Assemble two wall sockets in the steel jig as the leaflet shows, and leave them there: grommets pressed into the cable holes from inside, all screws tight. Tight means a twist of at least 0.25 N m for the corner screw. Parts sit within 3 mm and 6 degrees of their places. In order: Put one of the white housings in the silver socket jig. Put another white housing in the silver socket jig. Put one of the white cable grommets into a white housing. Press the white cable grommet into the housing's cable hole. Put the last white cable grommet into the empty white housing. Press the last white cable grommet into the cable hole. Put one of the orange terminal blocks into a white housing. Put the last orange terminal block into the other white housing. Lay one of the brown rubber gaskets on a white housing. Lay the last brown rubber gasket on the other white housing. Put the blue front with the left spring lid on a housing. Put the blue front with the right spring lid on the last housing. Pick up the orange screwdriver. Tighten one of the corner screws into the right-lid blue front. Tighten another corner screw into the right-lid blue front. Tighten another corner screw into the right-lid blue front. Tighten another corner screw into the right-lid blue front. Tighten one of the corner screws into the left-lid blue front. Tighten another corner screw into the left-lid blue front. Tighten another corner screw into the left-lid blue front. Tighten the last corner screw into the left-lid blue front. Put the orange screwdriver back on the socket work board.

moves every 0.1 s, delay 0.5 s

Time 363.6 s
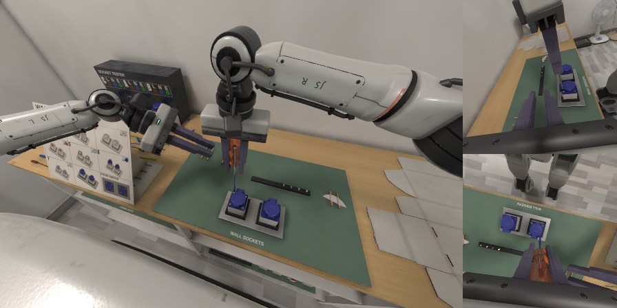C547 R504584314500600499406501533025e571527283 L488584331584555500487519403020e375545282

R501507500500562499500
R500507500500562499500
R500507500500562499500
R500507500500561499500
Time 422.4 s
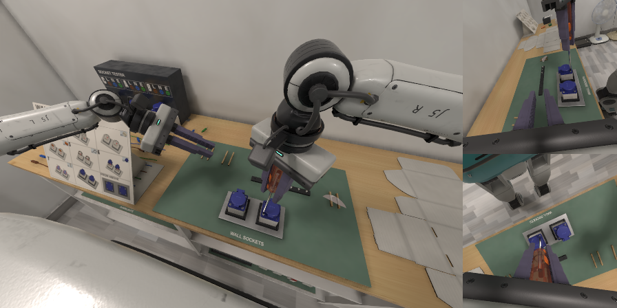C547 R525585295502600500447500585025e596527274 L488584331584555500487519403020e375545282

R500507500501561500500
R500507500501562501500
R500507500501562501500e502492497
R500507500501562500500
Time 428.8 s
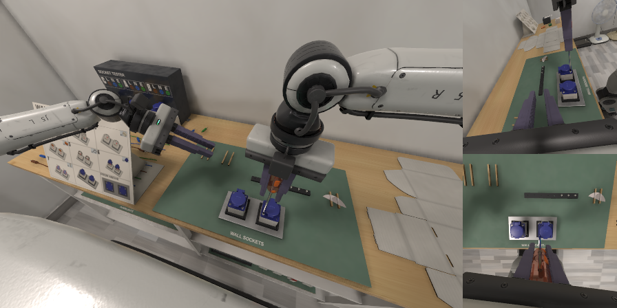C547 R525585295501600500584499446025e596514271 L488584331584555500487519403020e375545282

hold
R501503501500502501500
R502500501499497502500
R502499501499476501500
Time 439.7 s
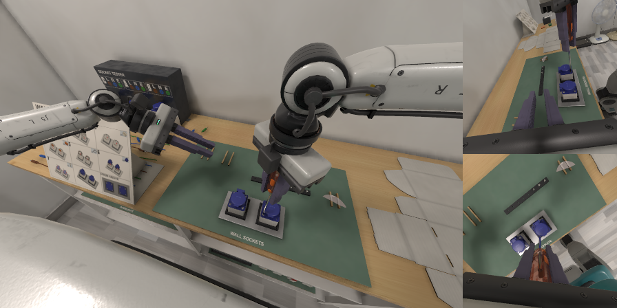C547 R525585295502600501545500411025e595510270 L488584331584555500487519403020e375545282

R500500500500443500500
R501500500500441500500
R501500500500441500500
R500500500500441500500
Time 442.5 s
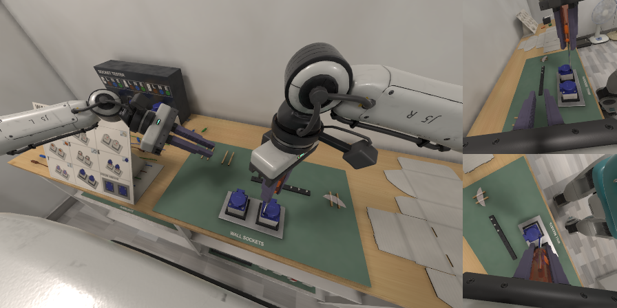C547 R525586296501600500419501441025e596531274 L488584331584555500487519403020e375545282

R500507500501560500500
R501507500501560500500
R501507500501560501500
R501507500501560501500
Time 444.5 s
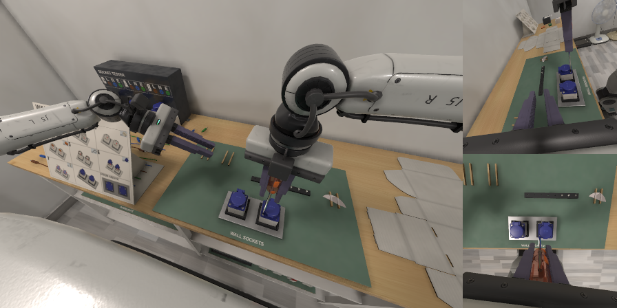C547 R525586295501600500585499447025e596517272 L488584331584555500487519403020e375545282

R500504500500464500500
R500508500500481500500
R500508500
R500508500500498501500
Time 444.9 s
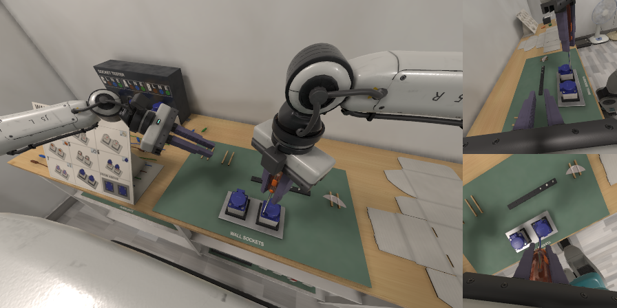C547 R525586295500600500561500421025e596515270 L488584331584555500487519403020e375545282

hold
hold
R500508500500508500500e500500500
R499508500500515500500e499497500
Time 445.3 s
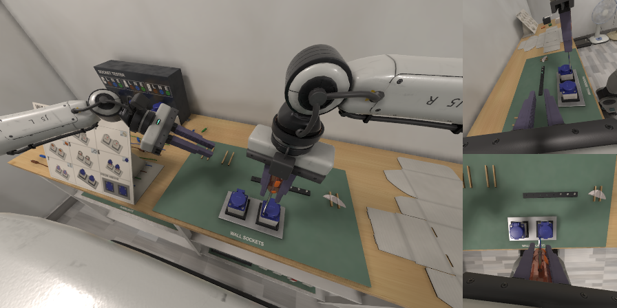C547 R526586296500600500589500455025e597518272 L488584331584555500487519403020e375545282

R500509500500515500500
R500509500500511500500
R500509500500510501500
R500509500500510501500
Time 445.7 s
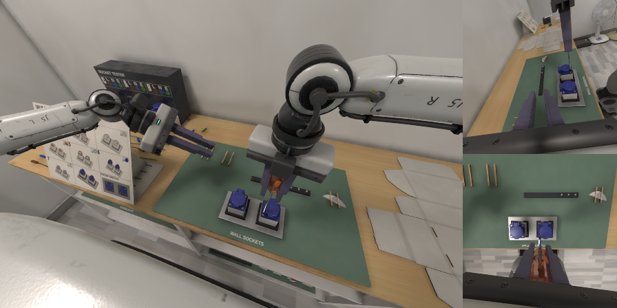C547 R526586295500600500589500454025e597518271 L488584331584555500487519403020e375545282

R500509500500510501500
R500509501500510500500
R500509501500511500500
R501509500501511501500
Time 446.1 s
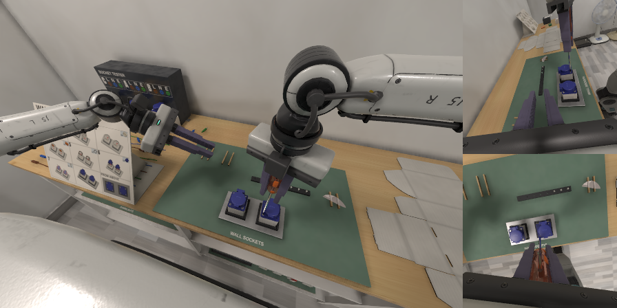C547 R525586295501600500579499439025e596516271 L488584331584555500487519403020e375545282

R501508500501513501500
R500509501500516501500
R500509501500519500500
R500508501500521500500
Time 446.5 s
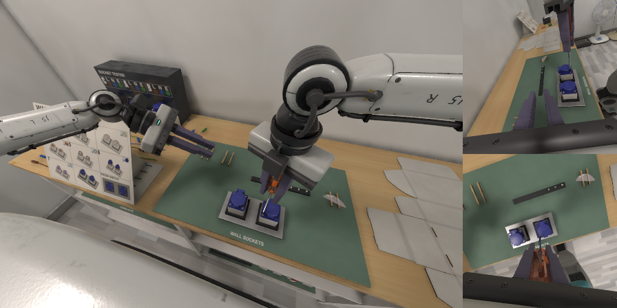C547 R525586295501600500570499429025e596516271 L488584331584555500487519403020e375545282

R501509500500515500500
hold
hold
hold
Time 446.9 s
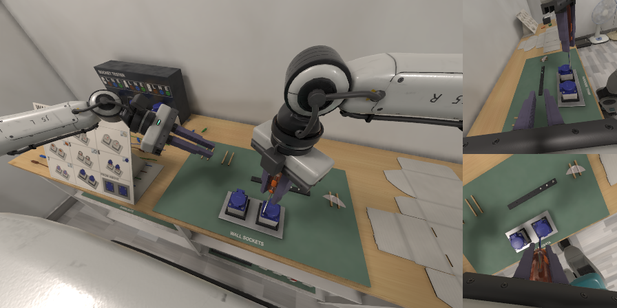C547 R525586296500600500555500417025e596515271 L488584331584555500487519403020e375545282

R501494500
R501481501500499500500
R505476505500485500500
R509481508500469500500
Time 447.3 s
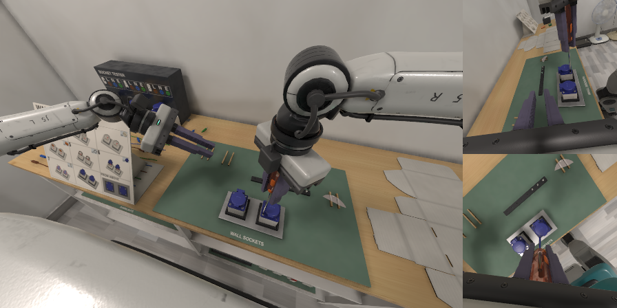C547 R525586296500600501542500409025e596514271 L488584331584555500487519403020e375545282

R513490512500458500500
R515497514500451500500
R515500515500448500500
R515501515500448500500
R516501514500448500500
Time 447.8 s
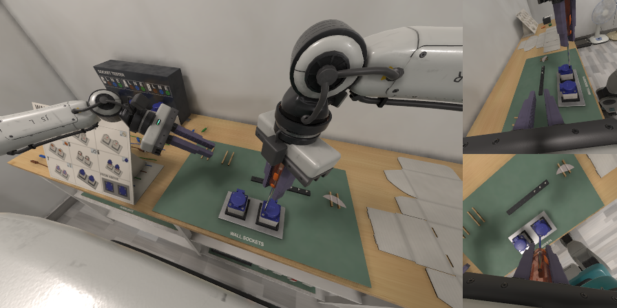C547 R526580296501600501550500413025e596512269 L488584331584555500487519403020e375545282

R516501514500447500500
R515500514501447500500
R515500515501447500500
R515501515500447500500
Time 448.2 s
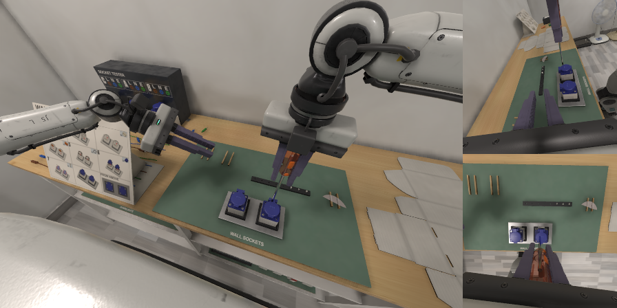C547 R532577302500600500594500466025e600516269 L488584331584555500487519403020e375545282

R515501514500448499500e502503499
R515501514500448499500
R515500515501447500500
R516500515500447500500
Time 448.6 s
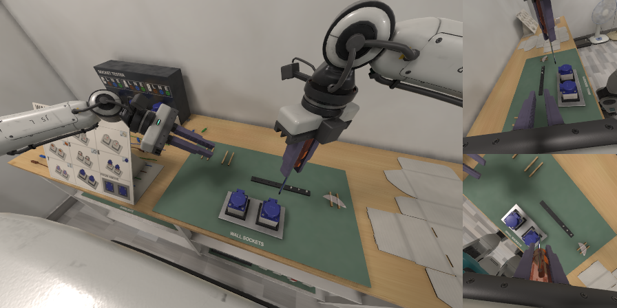C547 R539578308500600500590500543025e602521268 L488584331584555500487519403020e375545282

R516500514500448500500
R515500514500448500500
R515501514501447500500
R515501514501447500500
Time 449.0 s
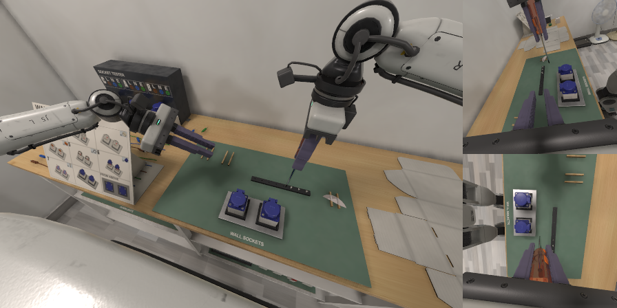C547 R546578314500600500532500595025e603524268 L488584331584555500487519403020e375545282

R515501514500450499500
R510507510500463499500
R506513506500478500500
R503510503501490500500
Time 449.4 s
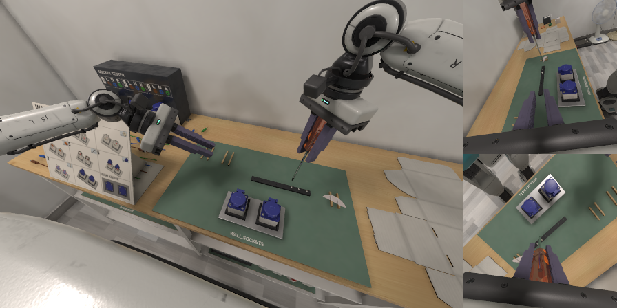C547 R553578321500600500456500590025e604526268 L488584331584555500487519403020e375545282

hold
R500500500500499500500
hold
hold
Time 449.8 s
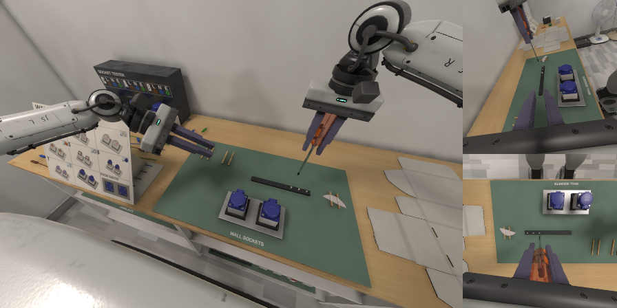C547 R559579326500600500408500540025e604528268 L488584331584555500487519403020e375545282

R499513499
R499526499
R500531499
R500528500
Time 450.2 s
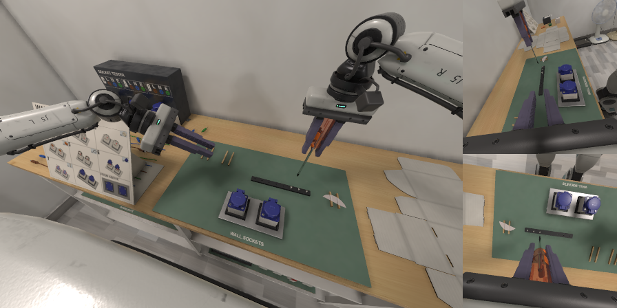C547 R560582327500600500405500531025e604529268 L488584331584555500487519403020e375545282

R500520499
R500510499
R500505500
R500503501
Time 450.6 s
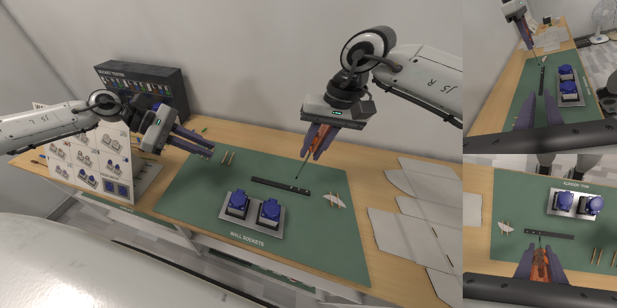C547 R559588327500600500405500531025e605532268 L488584331584555500487519403020e375545282

hold
R500500500
hold
hold
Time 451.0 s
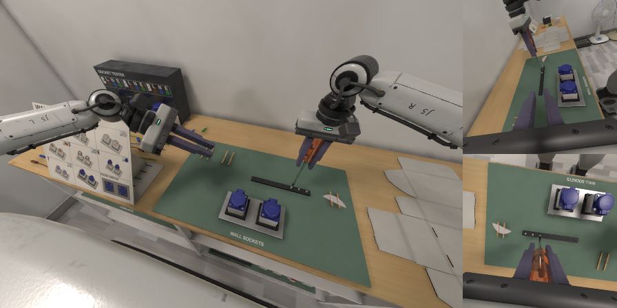C547 R559597326500600500405500531025e606537267 L488584331584555500487519403020e375545282

R500501499
R500502499
R500503500
R500503500
R500503500
R500503500
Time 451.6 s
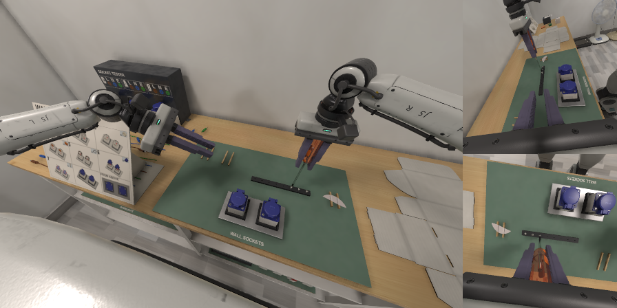C547 R559598327500600500405500531025e606537267 L488584331584555500487519403020e375545282

hold
hold
R500499500
R500497500
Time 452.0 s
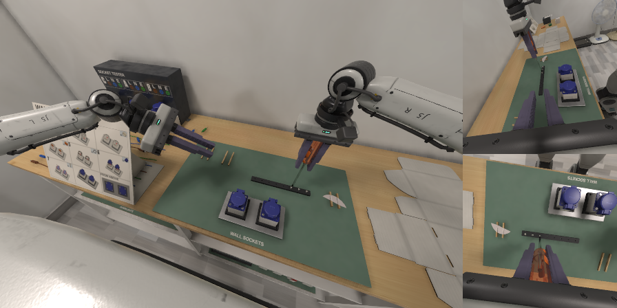C547 R559599326500600500405500531025e606538267 L488584331584555500487519403020e375545282

R500495500
R500494500
R500494500
R500491500
R500481500
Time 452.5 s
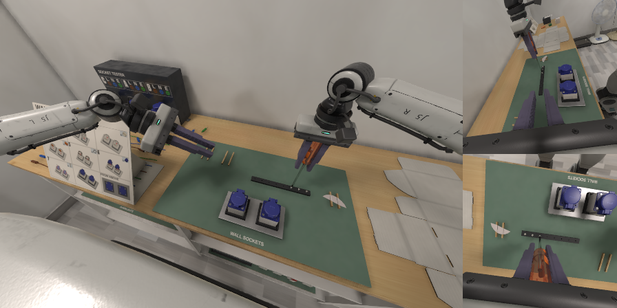C547 R559599327500600500405500531025e606538267 L488584331584555500487519403020e375545282

R500471500
R500468500
R499470500
R499482500
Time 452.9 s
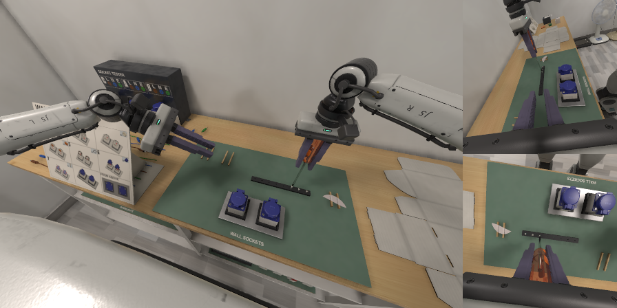C547 R559597326500600500405500531025e606537267 L488584331584555500487519403020e375545282

hold
R501500500
hold
hold
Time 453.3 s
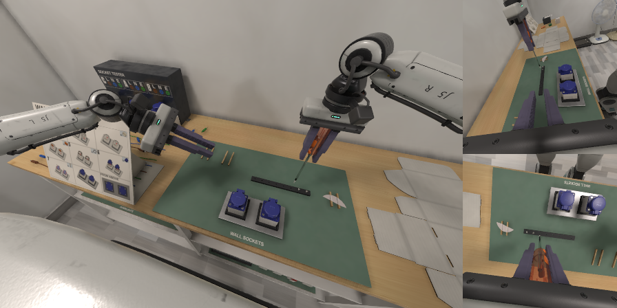C547 R560586327500600500405500531025e605532268 L488584331584555500487519403020e375545282

hold
R492489491500491500500
R482480479500480500500e501480496
R471480466500468499500e501476495
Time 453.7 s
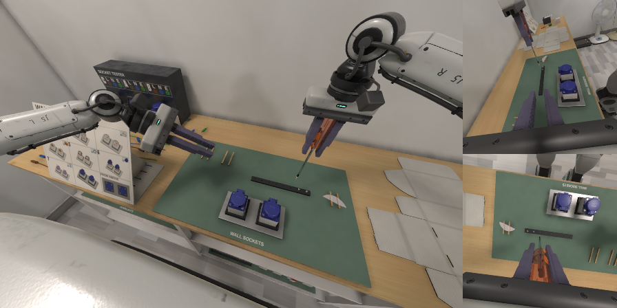C547 R559582326500600500405500531025e604529268 L488584331584555500487519403020e375545282

R464486458500459500500
R464491457499457500500
R468495461499462500500
R479505475499476500500
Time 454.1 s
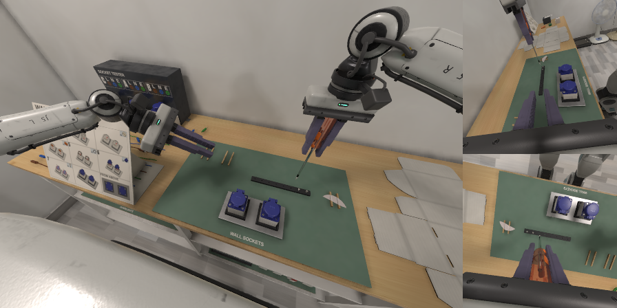C547 R557579324500600500402500522025e604529268 L488584331583555500487519403020e375545282

R491513489499490501500
R497511497499497501500
hold
R500501500
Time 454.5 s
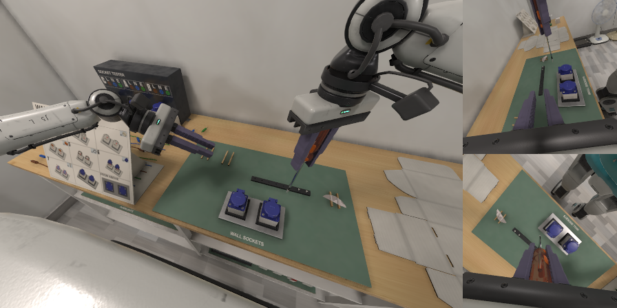C547 R542573307501600501407501464025e604522267 L488584331584555500487519403020e375545282

hold
hold
hold
R500504500
